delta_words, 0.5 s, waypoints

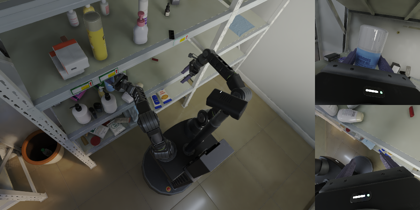R 306 1122 829, -46 89 -8, 13 15 98, 88. L -239 1072 780, -85 1 53, 53 0 85, 66. Camera 2312, 9 88 46, 99 -10 0

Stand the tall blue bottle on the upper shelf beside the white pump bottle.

R right 1 near 1 L right 123 up 40 near 97 ccw 1 close 14
